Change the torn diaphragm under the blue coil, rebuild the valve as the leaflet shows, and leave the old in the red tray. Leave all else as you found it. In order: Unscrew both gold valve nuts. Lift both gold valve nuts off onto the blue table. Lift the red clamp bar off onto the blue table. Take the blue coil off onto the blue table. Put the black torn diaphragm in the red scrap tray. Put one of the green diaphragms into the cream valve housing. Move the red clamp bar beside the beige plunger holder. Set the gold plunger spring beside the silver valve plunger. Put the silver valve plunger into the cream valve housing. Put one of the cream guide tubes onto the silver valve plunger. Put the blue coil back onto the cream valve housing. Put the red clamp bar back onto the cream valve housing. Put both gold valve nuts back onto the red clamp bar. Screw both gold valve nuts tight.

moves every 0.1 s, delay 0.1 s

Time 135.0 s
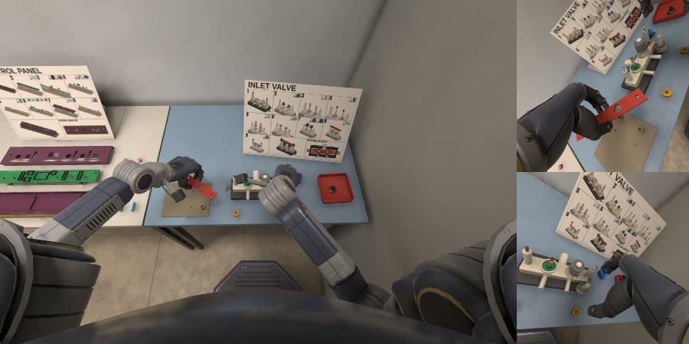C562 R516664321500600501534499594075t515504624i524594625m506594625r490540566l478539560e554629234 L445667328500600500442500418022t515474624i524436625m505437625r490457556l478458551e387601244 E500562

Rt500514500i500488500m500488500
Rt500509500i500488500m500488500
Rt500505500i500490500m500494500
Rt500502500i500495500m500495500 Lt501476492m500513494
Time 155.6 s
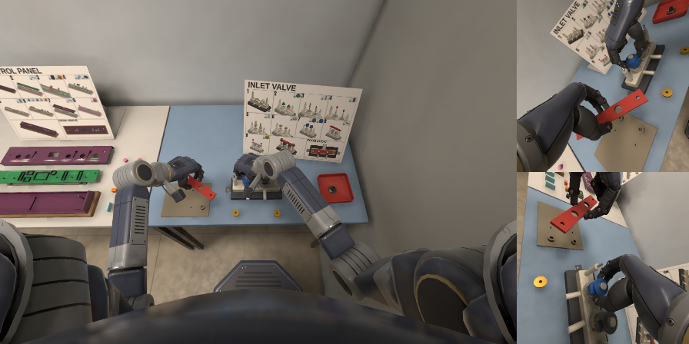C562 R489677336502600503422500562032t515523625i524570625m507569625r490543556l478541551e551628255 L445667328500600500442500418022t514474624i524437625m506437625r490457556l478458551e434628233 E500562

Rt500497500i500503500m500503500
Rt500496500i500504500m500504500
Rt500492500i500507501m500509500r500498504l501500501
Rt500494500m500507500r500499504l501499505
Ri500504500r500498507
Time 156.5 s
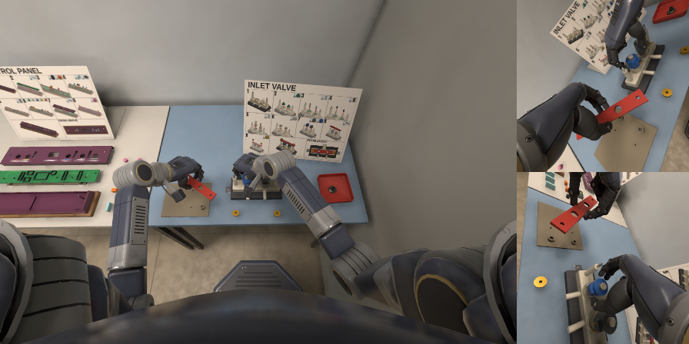C562 R489675335502600503422500562047t515515625i524578625m507578625r490541563l478539558e551628255 L445667328500600500442500418022t514474624i524437625m506437625r490457556l478458551e434628233 E500562

R503469499500501500500r500500502
R507466499500503500500r500500502
R520472498500505501500r500499501
R534482497499506501500r500499501 L501499499500499500500
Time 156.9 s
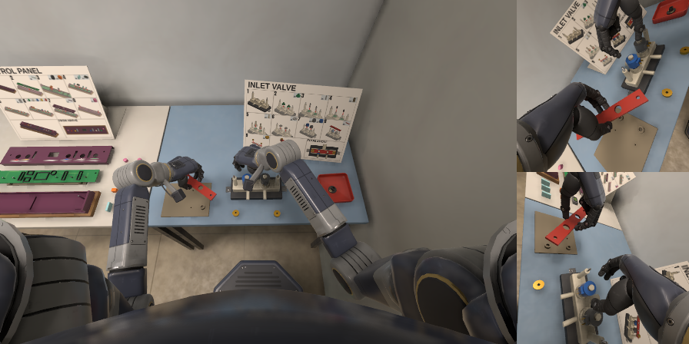C562 R495661335501600503425499567047t515515625i524578626m507578625r490541566l478539559e552628253 L445667328500600500443500418022t514474624i524437625m506437625r490457556l478458551e434628233 E500562

R545491496499506500500 L503498499500496500500
R550497496499506500500 L505498500500492500500
R552500495499506500500 L506498501500488501500
R552500496499506500500 L508497502500485501500
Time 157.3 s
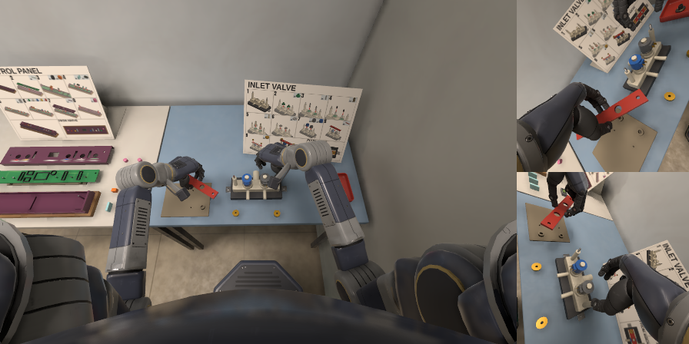C562 R514660334501600502431499572047t515515625i524578626m507578625r490540566l478539559e552629244 L446667329500600500452499412022t514474624i524437625m506437625r490457556l478458551e432627231 E500562

R552500496499507500500 L509497502500483501500
R552500496499507500500 L509497502500482501500t504475492
R552500496499506500500 L508497502500482500500
R549500496499506501500 L509497502500483500500
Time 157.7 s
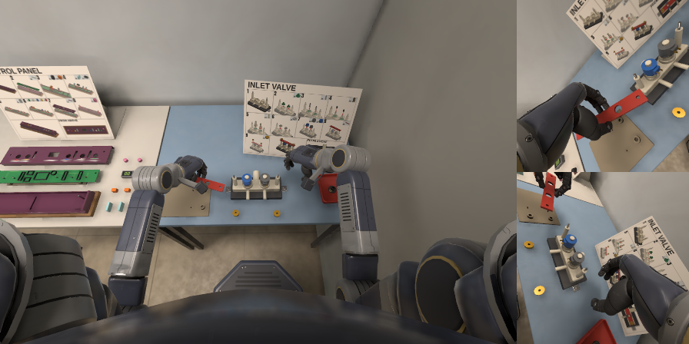C562 R536660332500600500439500579047t515515625i524578626m507578625r490540566l478539559e550629239 L450666330499600499477499403022t515474624i524437625m506437625r490457556l478458551e431627230 E500562

R539499496500505501500 L509497502500483500500
R528499497500503500500 L508497502500483500500
R515500498 L506497501500487501500
L505498500500491501500
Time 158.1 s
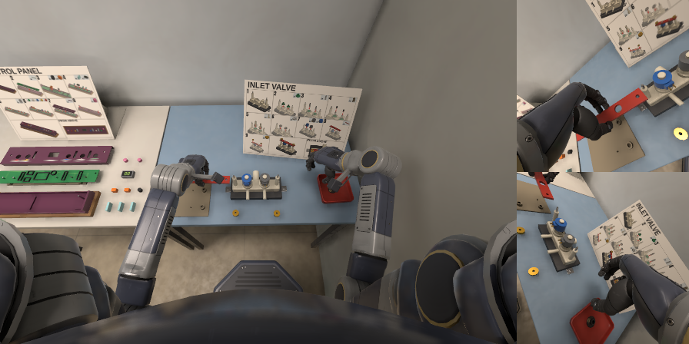C562 R549660331499600500443499582047t515515625i524578626m507578625r490540566l478539559e549629239 L453665331498600499500499400022t516474624i524437625m506437624r490457556l478458551e433627231 E500562

L502498500500495500500
hold
L500499499
R500499499
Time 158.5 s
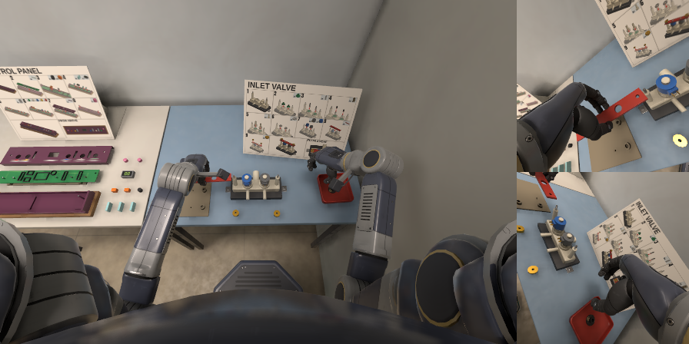C562 R549660331499600500443500582047t515515625i524578626m507578625r490540566l478539559e550629239 L453665332498600498505499400022t516474624i524437625m506437624r490457556l478458551e434627232 E500562

R500499499500501500500 L503499499
L513499501
L525499502500501499500
L539499504499502499500
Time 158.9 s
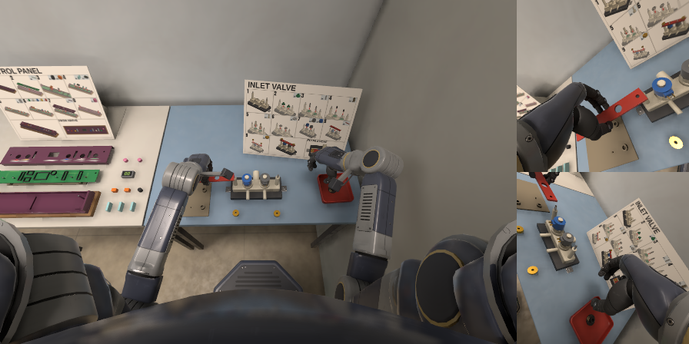C562 R549660331500600500443500582047t515515625i524578626m507578625r490540566l478539559e550629239 L459665332499600498504498400022t516474624i524437625m506437624r490457556l478458551e436628234 E500562

L549499506499502499500t501475492
L554498506499502499500
L554498506499503499500
L552499505
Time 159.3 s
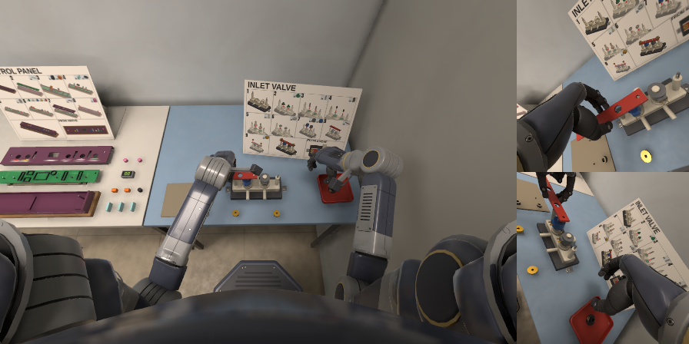C562 R549660331499600500443500582047t515515625i524578626m507578625r490540566l478539559e549629239 L482665335500600496500496400022t515474624i524437625m506437624r490457556l478458551e447629241 E500562

L546500505500502499500
L532504503
L517508501500501499500
L506506500
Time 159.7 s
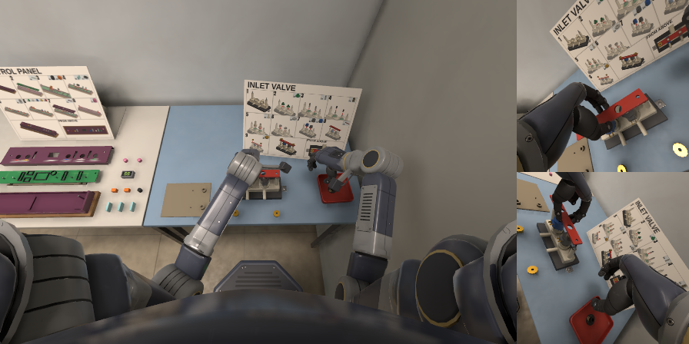C562 R549660331499600500443500582047t515515625i524578626m507578625r490540566l478539559e549629239 L496668336501600496498496400022t515474624i524437625m506437624r490457556l478458551e454628245 E500562

hold
hold
hold
hold
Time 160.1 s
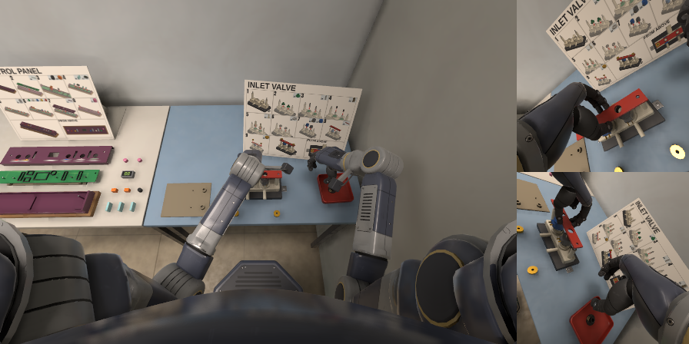C562 R549660331499600500443500582047t515515625i524578626m507578625r490540566l478539559e549629239 L497668336502600496498496400022t515474624i524437625m506437624r490457556l478458551e455628246 E500562

hold
hold
L498499499
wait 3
L500500498502499500500
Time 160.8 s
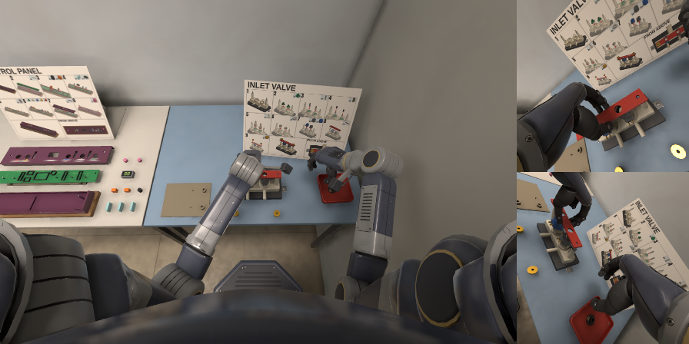C562 R549660331499600500443500582047t515515625i524578626m507578625r490540566l478539559e549629239 L496668337502600496498496400022t515474624i524437625m506437624r490457556l478458551e454629246 E500562

L500501498503498501500
L500503499
L500505499
hold
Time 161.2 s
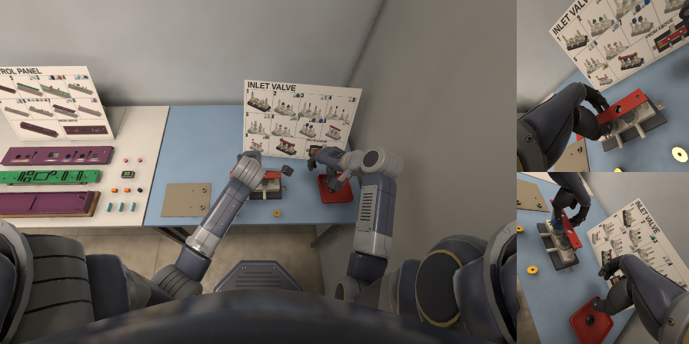C562 R549660331499600500443500582047t515515625i524578626m507578625r490540566l478539559e549629239 L497670337501600499500499400022t515474624i524437625m506437624r490457556l478458551e453629245 E500562

hold
hold
L500503499
L500506499
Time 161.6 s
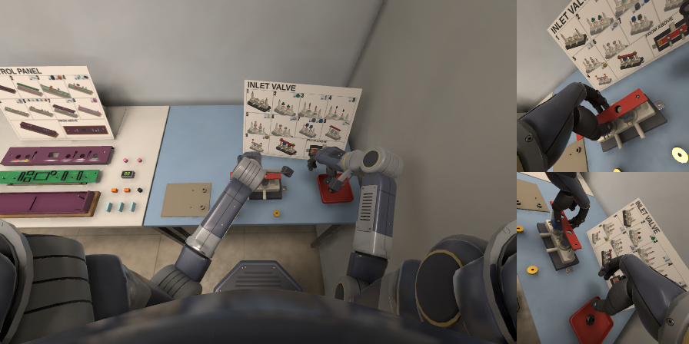C562 R549660331499600500443500582047t515515625i524578626m507578625r490540566l478539559e549629239 L497670336501600499500499400022t515474624i524437625m506437624r490457556l478458551e453629245 E500562

L500506499
L500505499
L499503499
hold
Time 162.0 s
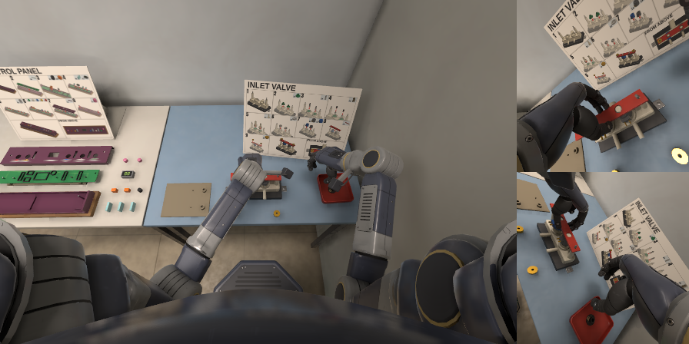C562 R549660331499600500443500582047t515515625i524578626m507578625r490540566l478539559e549629239 L497673336501600499500499400022t515474624i524437625m506437624r490457556l478458551e453629245 E500562

hold
hold
L500499499
L500500499t501481494i498508497m500509496
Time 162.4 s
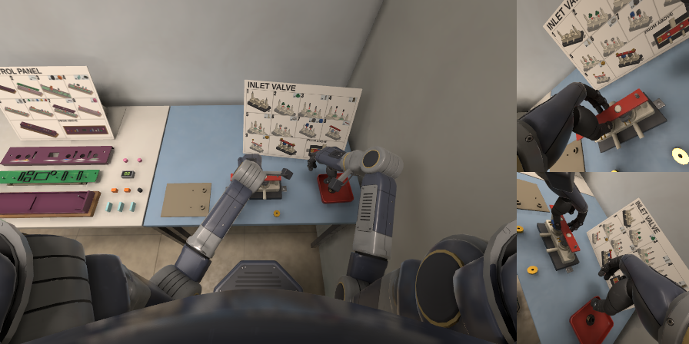C562 R549660331499600500443500582047t515515625i524578626m507578625r490540566l478539559e549629239 L497674336501600499500499400022t515474624i524437625m506437624r490457556l478458551e453629245 E500562

Lt500493499i499503499m500503499
Lt500501500i500499500m500499500
Lt500502500i501498500m500498500
Lt500503500i501497500m500497500
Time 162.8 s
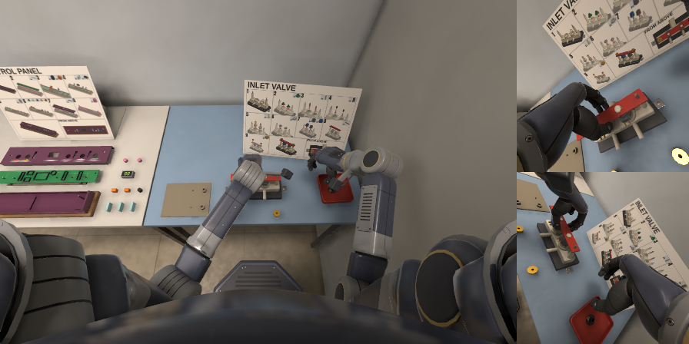C562 R549660331499600500443500582047t515515625i524578626m507578625r490540566l478539559e549629239 L497674337501600499500499400026t515477625i524435625m506435625r490457556l478458551e453629245 E500562

Lt500504500i500496500m500496500
Lt500506500i500491500m500492500r500502504l500502504
Lt500503500r500501504l500501503
Lm500495500r500502507l501502506
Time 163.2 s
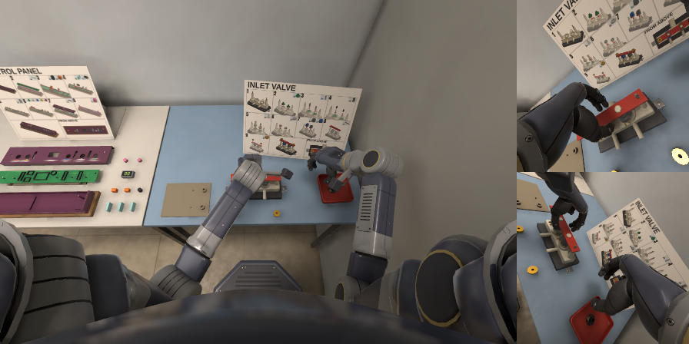C562 R549660331499600500443500582047t515515625i524578626m507578625r490540566l478539559e549629239 L497674337501600499500499400039t514482625i524428625m506428625r490458559l478460553e453629245 E500562

Li499498500r500500504
L499498499r500500504l500500503
L499490499r500500502l500500502
R498499498500499500500t500505500i500495500m500496500 L499482498t501498500r500501503l500500503
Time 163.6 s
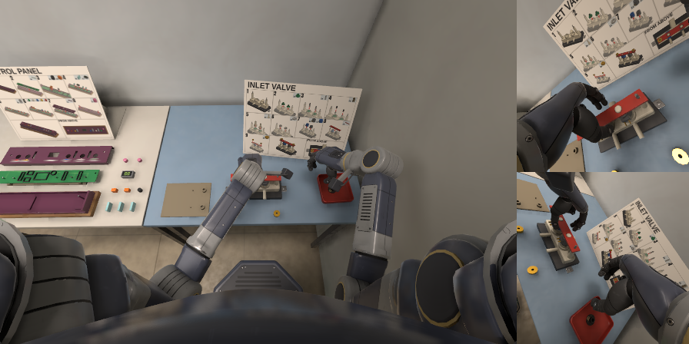C562 R549660331499600500443500582047t515515625i524578626m507578625r490540566l478539559e549629239 L497672337501600499500499400040t514481625i523426625m506426625r490459564l478460557e453629245 E500562

R490499492500496500500m500495500 L497479495500503500500t501492499i500503500m500502500r500501502l501501502
R479500485500492500500t500505500m500495500 L493482490500507500500t500498500i500502500m500501500r500501502
R466500478500488500500t500505499i499498499m500498499 L485489479501510500500t501492499i500504500m500504500r500500499l500500499
R458499473500485500500t500502500i500499500m500499500 L478496469501512500500t500502500i501500500m500500501r500500501l500500501
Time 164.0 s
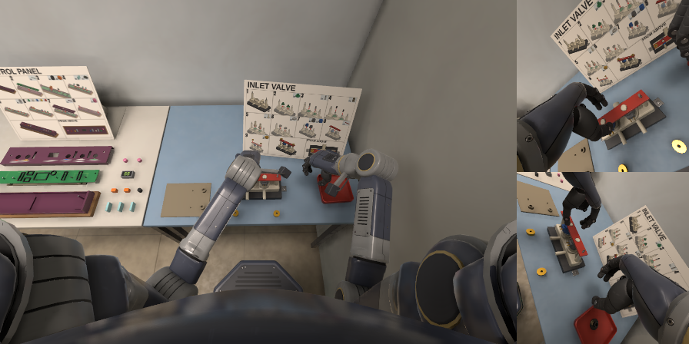C562 R538660324499600500432500573036t515522624i524572625m507573625r490540566l478539559e548629235 L492665330500600500489500401031t515475624i523429625m506429625r490460565l479461559e447629242 E500562

R455500470500483499500 L473500463500514500500l500500501
R456503471500483500500 L472503462500516500500i500499500r500500501l500500501e443490477
R461511475500483500500 L475509466500516500500
R469521480500482500500 L480516472500516500500
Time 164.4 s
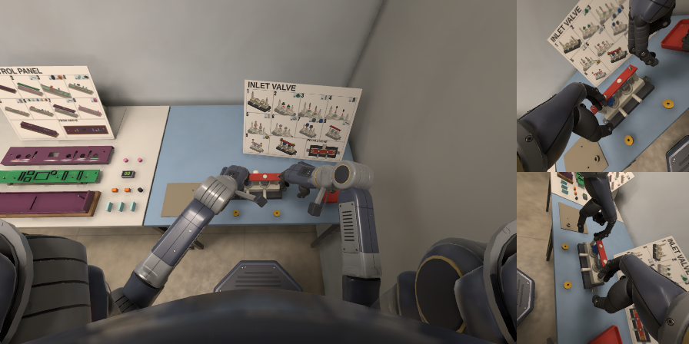C562 R520663313501600500415501553036t515522625i524572626m507572625r490540566l478539559e548628228 L481667316500600500465500406035t515478624i524428625m506428626r490460566l478461560e424625233 E500562

R480534486500482501500 L487527480500516500500
R490543492500482501500 L492536487500517500500
R496548496500483500500 L496542493500516500500
R499549499500484500500 L498543497500514500500e489497512
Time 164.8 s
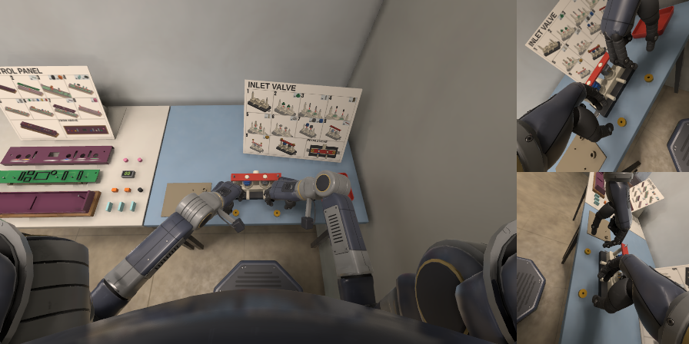C562 R516680310500600500405501532036t515522625i524572626m507572625r490540566l478539559e549628230 L478681311500600500446500416036t515478624i524428625m506428626r490460566l478461560e413621230 E500562

R501541500501487500500 L500535499500511499500
R501528499501491500500 L500524500500508499500
R501514498 L500512499
L500503498
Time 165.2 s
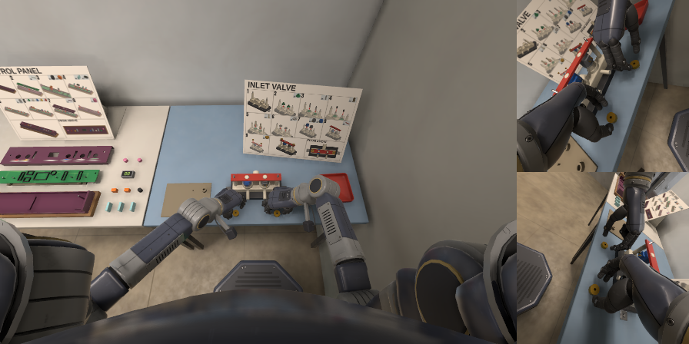C562 R516693310500600500402500518036t515522625i524572626m507572625r490540566l478539559e550629234 L478693311501600500436500423036t515478624i524428625m506428626r490460566l478461560e411620235 E500562

R500499499500500501500 L500500498
R500499499
R501500500500500500500
hold
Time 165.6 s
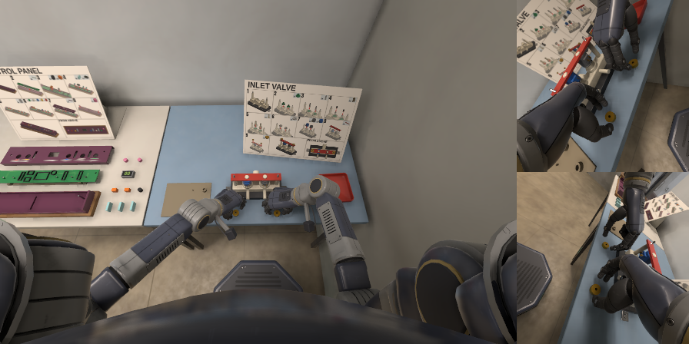C562 R516693310500600500402500518036t515522625i524572626m507572625r490540566l478539559e550629235 L477693311501600500436500423036t515478624i524428625m506428626r490460566l478461560e411620235 E500562

hold
L501499499
hold
L501500499
L501500499
hold
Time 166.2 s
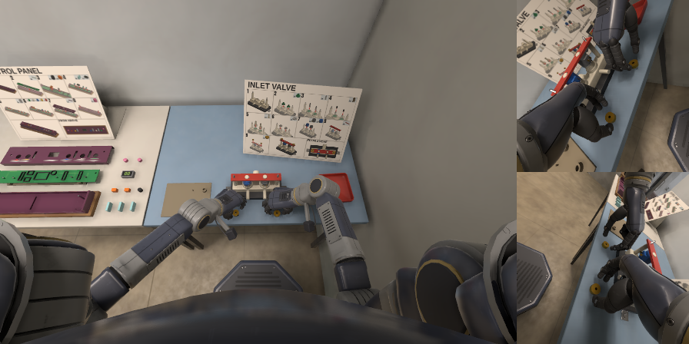C562 R516693310500600500402500518036t515522625i524572626m507572625r490540566l478539559e550629234 L478693311501600500436500423036t515478624i524428625m506428626r490460566l478461560e411620235 E500562

hold
R500505499 L500505499
R500510499 L500511499500501501500
R500512499 L500512499
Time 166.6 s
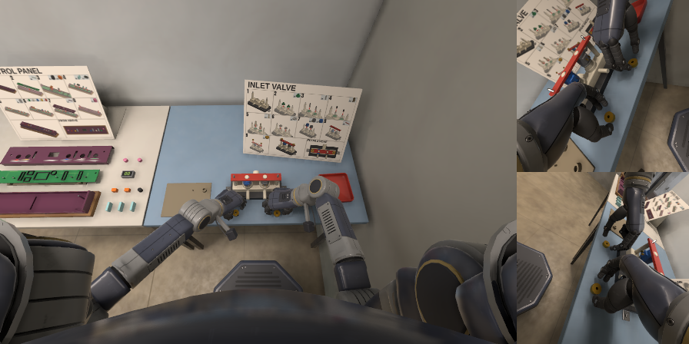C562 R516696310500600500402500518036t515522625i524572626m507572625r490540566l478539559e550629235 L478696311500600500435500424036t515478624i524428625m506428626r490460566l478461560e412621235 E500562

R500511499 L500511499
R500506499 L500507499
L500502499501500500500
hold
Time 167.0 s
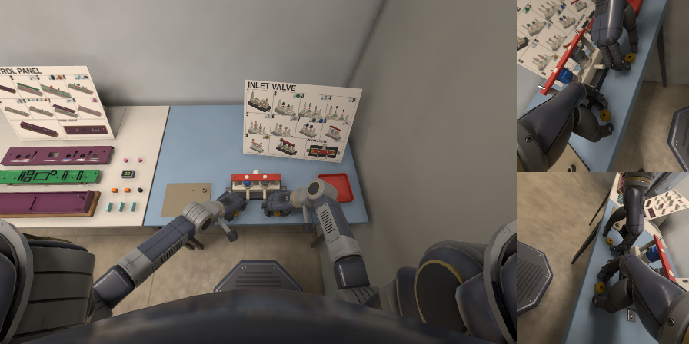C562 R516699310500600500402500518036t515522625i524572626m507572625r490540566l478539559e550629235 L478699311500600500435500424036t515478624i524428625m506428626r490460566l478461560e412621236 E500562

Rt500504500i500495500m500496500 Lt500496500i500504500m500505499
R500500500t500505500i500494500m500495500 Lt500495500m500506499
Rt500505500i500494500m500495500 Li500504500
Rt500505500i500494500m500495500 Lt500496500i500505500m500504500
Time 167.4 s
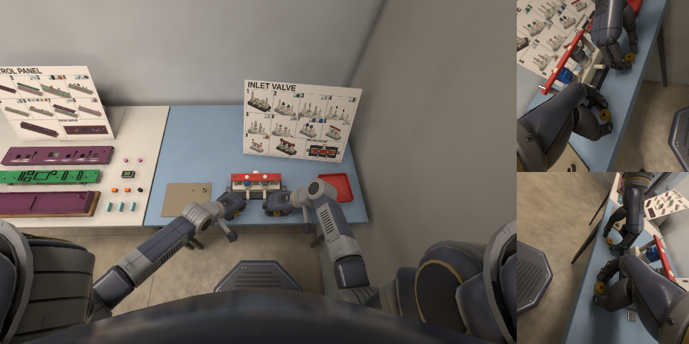C562 R516699310500600500402500518026t515526625i524567626m507568625r490540566l478539559e550629236 L477699311500600500435500424027t515474624i524432625m506433625r490460566l478461560e412621236 E500562

Rt500505500i500494500m500495500 Lt500497500m500504500
Rt500505500i500494500m500495500 Lt500497500i500505500m500504500
Rt500500499i500499500m500495500 Lt500497500i500505500m500504500
Rt500499500m500495500 Lt500496500i500505500m500502500
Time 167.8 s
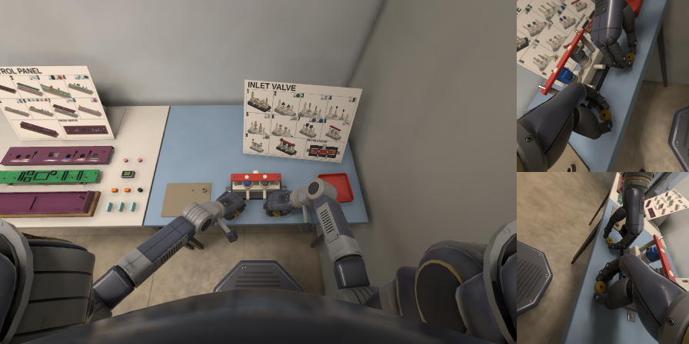C562 R516699310500600500402500518019t515528625i525563626m507563626r490540566l478539559e550629236 L477699311500600500435500424020t515472624i524437625m506437625r490460566l478461560e412621236 E500562

Rt500505499i499495499m500498499 Lt500501500i500505500m500499500
Rt501515497i498492498m499496498r500500498l501500498 Lt500496499i500502499m500502499
R501500499t501517496i499492498r500500497 Lt501488497i499505498m500506498r500500497l501500498
Rt502517495i499491497m500495497l501500497 Lt501483495i499505497m500508497l501500497
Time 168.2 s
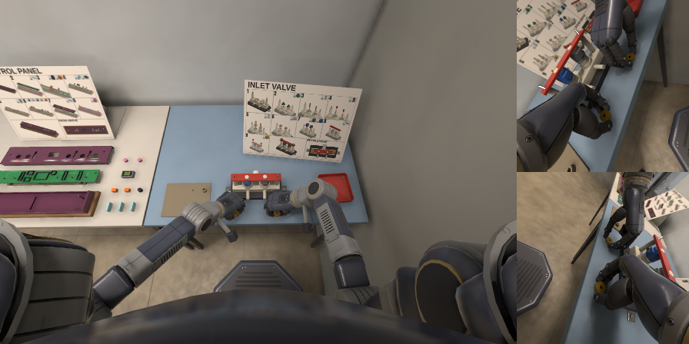C562 R516699310500600500402500518017t514530625i524562626m506561625r490540564l479539558e550629236 L477699311500600500435500424017t515471624i524439625m506437625r490460565l479461559e412621236 E500562

R500498499t502517495m500494497r500500497 L500498500t501487496i499505498m500506498r500500497
R500490499500498500500i498490497r500500497l501500498 L500490500500498500500t501486496i499506498m500507497r500500497l501500497
R500479499500496500500l500500498 L501479499500496500500r500500497
R500466499500494500500r500500497l500500498 L501467499500494500500r500500497l501500497
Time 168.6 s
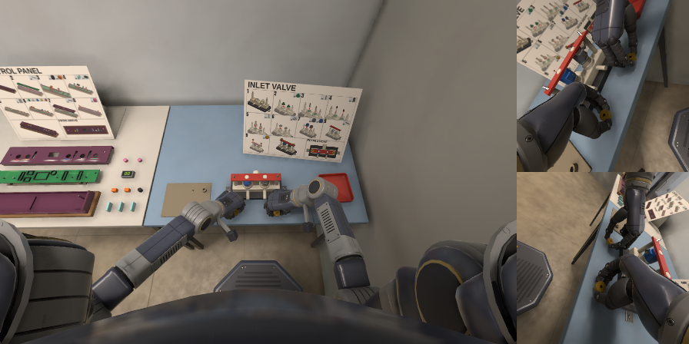C562 R516694310500600500401500515016t514530624i525562626m506561625r490540561l479540555e550629235 L478694311500600500437500422016t516470624i524439625m506437625r490460562l479461556e412621234 E500562

R500457499500491500500t503517494i498489496m500493497l500500498 L500458499500491500500t501486496r500500497
R500453500500489500500t503518494r500501497l500501498 L500453499500489500500t501484495i498507498m499508497l500500498e501499491
R500454502500489500500t503520493i497487495m500492496l500501498 L500453501500489500500t501482494i498508497m499509496r500499497l500500498e504501495
R500459511500489500500t503522492m499491496r500501498l500501498 L500459510500489501500t501480493i498509497m500510496l500499498e514506500
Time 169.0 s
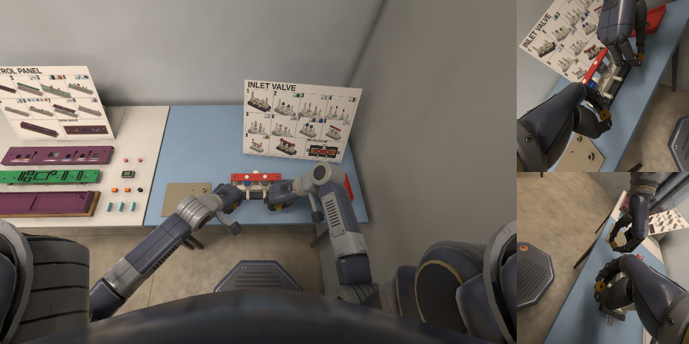C562 R516675310500600501400500500016t514530624i525561626m507561625r490541558l479540553e551629239 L477675311500600501450501413016t516469624i523439625m506438625r491460559l479461553e413620230 E500562

R501465522499488500500t503522493 L500466520499488501500m500510496r499499498
R501478534499487500500m499492497r499501499l500501499 L501478532499488500500r499499499l500499499
R501491542500488500500l500501499e510490556 L501489541500489500500
R500497542500490500500 L501496541500490500500
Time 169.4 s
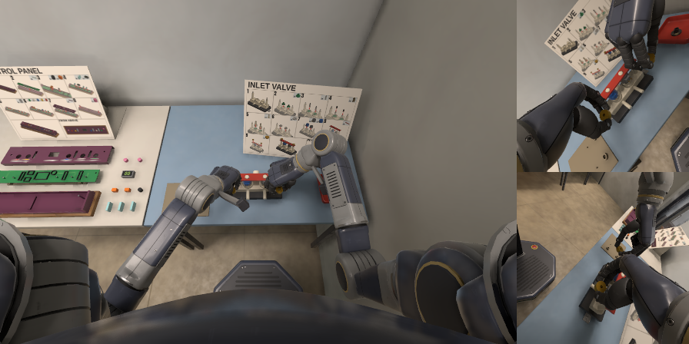C562 R516665324500600500402500481015t514531624i524562626m506561625r490541557l478541551e554627260 L477665324500600500466500406015t516469624i523439625m506437625r490459557l479460552e429627234 E500562

R501499537500492500500r500501499 L500499535500491500500t501481494r500499499l500499499
R500502523500494501500 L499503523501493501500
R499506510501496500500 L499506511501496501500
R499505502501498500500 L499505502501498500500
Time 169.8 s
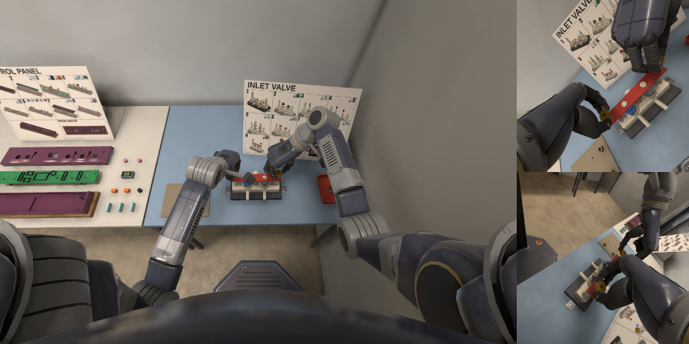C562 R516667335500600500404500471015t514531624i524562626m506561625r490542556l478542551e555622273 L477667335499600499477499403016t515469624i523439625m506438625r490458556l478459551e443629238 E500562

L500501499
hold
hold
hold
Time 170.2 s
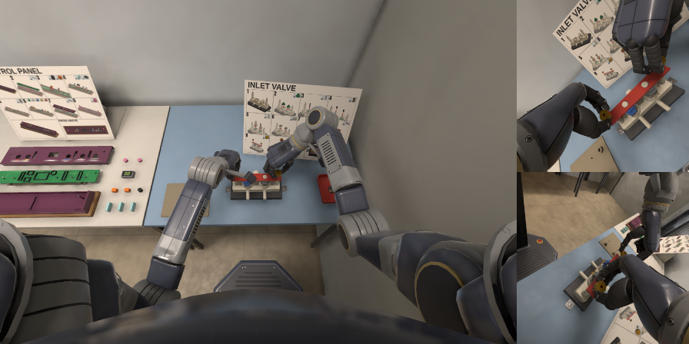C562 R516667336500600500404500471015t514531624i524562626m506561625r490542556l478542551e555622273 L478667336500600500477500403016t515469624i523439625m506438625r490458556l478459551e443629239 E500562

hold
R501501499 L499501499
R501503499 L499503499
R501505499 L499505499
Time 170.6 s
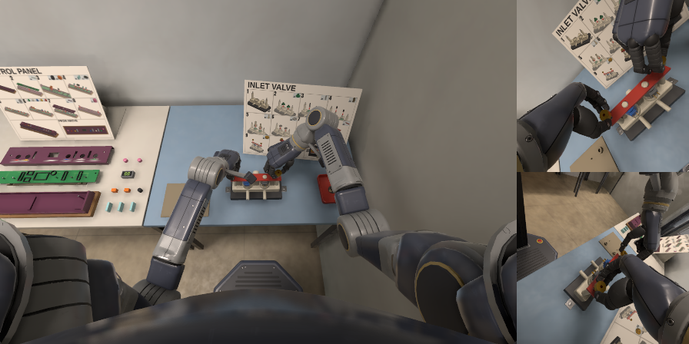C562 R516668336500600500404500471015t514531624i524562626m506561625r490542556l478542551e555622273 L477668336500600500477500403016t515469624i523439625m506438625r490458556l478459551e443629239 E500562

R500505499 L500505499500499499500
R500503499i497486495r500501500
hold
hold
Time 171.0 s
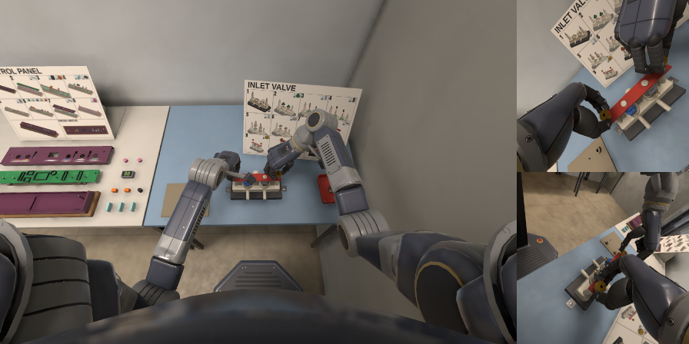C562 R516669336500600500404500471016t514531624i523562626m506561625r490543556l478542551e555622273 L477669336500600500478500403016t515469624i523439625m506438625r490458556l478459551e443629238 E500562

hold
R500501499 L500502498
R500503499500502500500 L500504498500503500500
R499503499500515500500 L500503498500516500500
R500500499500530500500 L500501499500530500500
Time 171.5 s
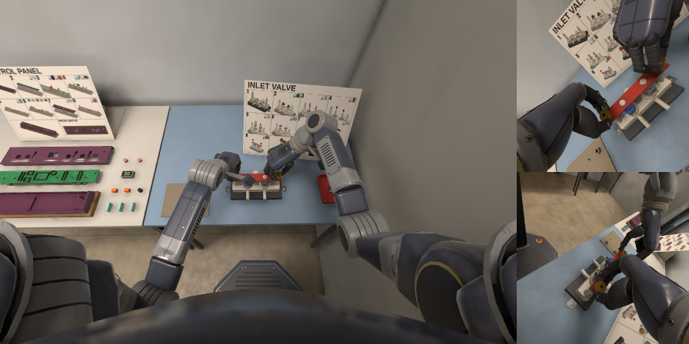C562 R516670336500600500402500480016t514531624i523562626m506561625r490543556l478542551e555623270 L477670335500600500468500405015t516469624i523439625m506437625r490458556l478459551e443629238 E500562

R500500498500537500500 L500501498500536500500
R500500499500539499500 L500501498500539500500
R500500499500541499500 L500501499500542500500e528498530
R500500499501544500500 L500500499500544500500
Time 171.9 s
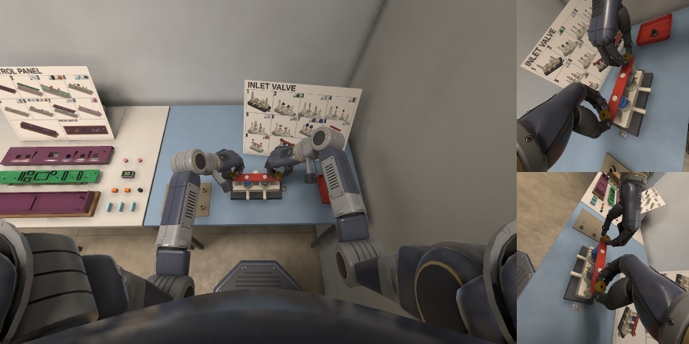C562 R516670336501600499408501538015t514531624i523562626m506561625r490543556l478542551e553628254 L478670336500600500421500439015t516469624i523440625m506438625r490458556l478459551e454629246 E500562

R500500499501546500500 L500500499500547500500
R500500499500547500500 L500500499500548499500
R500500499500544500500 L500500500500545500500
R500500499500541500500 L500500500500542500500
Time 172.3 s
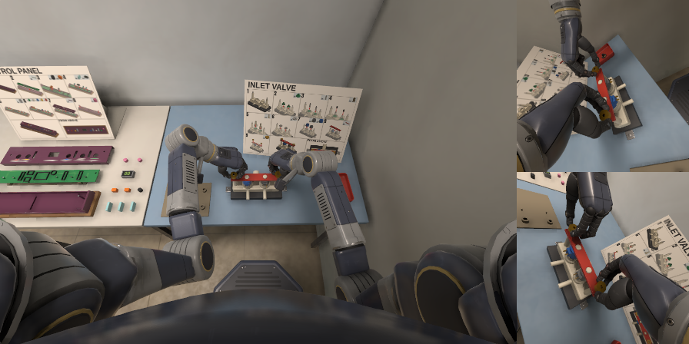C562 R516670336500600499453501588015t514531624i523562626m506561625r490543556l478542551e551629240 L478670336501600500400501503015t517469624i523440625m506438625r490458556l478459551e461624266 E500562

R500501499500541500500 L501500499500541500500
R500501499500541500500 L501500499500541500500t498481493r500499500l500499500e501484534
R500500499500542500500 L501500499500542501500
R500500499500545499500 L501500499500545501500
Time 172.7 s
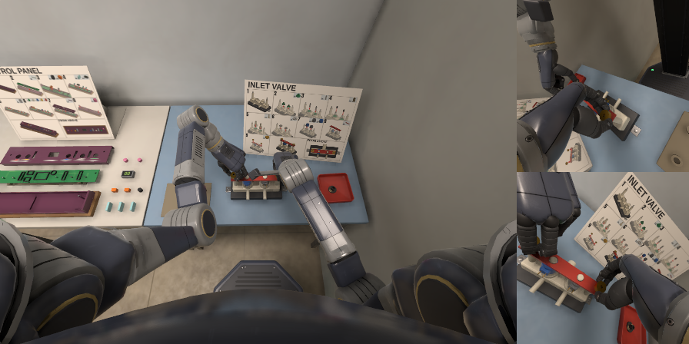C562 R516670336499600500513500599015t513531624i523562626m506561625r490543556l478542551e552629241 L478670336501600500421501561015t517470624i523440625m506439625r490457556l478458551e461617281 E500562

R500500499499548499500 L501500499500548500500
R501501499499551500500 L501500499501551500500
R501501499500552500500t504518494i499488496m500494498 L501500499501552501500t498483495i499506498m500507497
R501500499499536499500t502508498i499495499m500497499 L501500499500536501500t499493498i500503499m500503499
